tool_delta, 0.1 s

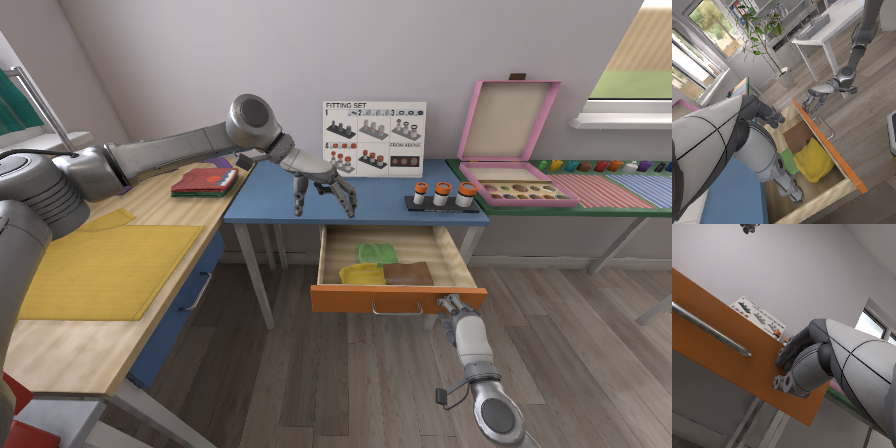R 277 565 363, 1 53 85, 0 -85 53, 15, tips 16 35 135, 25 66 135, 7 66 135, -10 44 71. L -28 324 456, 14 99 -1, -99 14 9, 104, tips 9 10 133, 26 -112 135, 7 -112 136, -11 -44 72. Base. Head 0 38. Camera 1256, 0 62 79, 100 0 0

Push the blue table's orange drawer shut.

R500509513500500500501t500500500i500500500m500501500r500500499 L500500500t500500500i500500500m500500500r500500500 B500500500
